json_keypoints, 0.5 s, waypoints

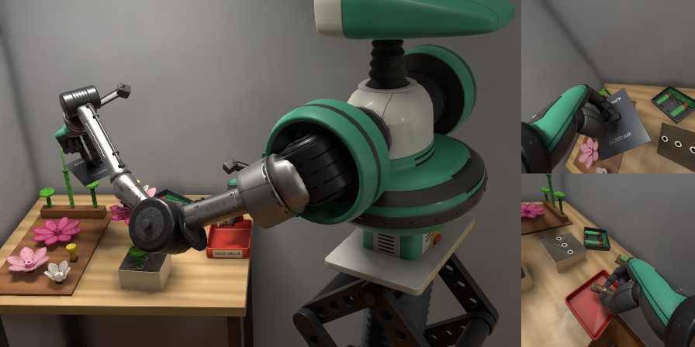R 407 16 75, 17 29 -94, 87 -50 1, 5, tips 15 33 124, 16 60 125, 6 45 63, -10 43 56, -22 42 51. L 656 203 240, 1 -18 -98, -97 22 -5, 10, tips 15 -32 125, 24 -56 126, 6 -57 126, -10 -43 57, -22 -41 52. Base. Camera -361 885 800, 54 -70 -46, -80 -61 -2
{"right": {"points": [387.0, -18.4, 188.1, 396.5, 22.1, 74.8, 418.2, 9.7, 75.0], "thumb": [14.9, 32.8, 123.7], "index": [16.1, 60.5, 124.7], "middle": [6.4, 45.1, 62.6], "ring": [-10.0, 43.0, 55.9], "little": [-21.8, 41.7, 51.0]}, "left": {"points": [655.4, 225.3, 358.1, 641.7, 206.7, 239.4, 670.7, 200.1, 240.8], "thumb": [15.0, -31.5, 125.1], "index": [23.7, -55.7, 126.1], "middle": [6.1, -57.0, 125.5], "ring": [-10.1, -42.7, 57.3], "little": [-22.0, -41.1, 52.0]}, "base": [0.0, 0.0, 0.000]}

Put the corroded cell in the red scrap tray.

{"right": {"points": [387.7, -17.3, 148.7, 398.5, 22.2, 35.5, 416.1, 12.7, 35.6], "thumb": [16.5, 43.7, 120.6], "index": [17.6, 49.7, 121.3], "middle": [6.4, 45.1, 62.7], "ring": [-10.1, 43.3, 55.6], "little": [-21.4, 41.7, 51.2]}, "left": {"points": [654.8, 225.0, 358.0, 645.9, 205.3, 239.6, 665.4, 200.9, 240.5], "thumb": [16.5, -42.1, 122.2], "index": [22.7, -48.3, 123.5], "middle": [6.2, -52.9, 123.9], "ring": [-10.2, -42.8, 57.3], "little": [-21.7, -41.0, 52.1]}, "base": [0.3, -0.2, 0.001]}
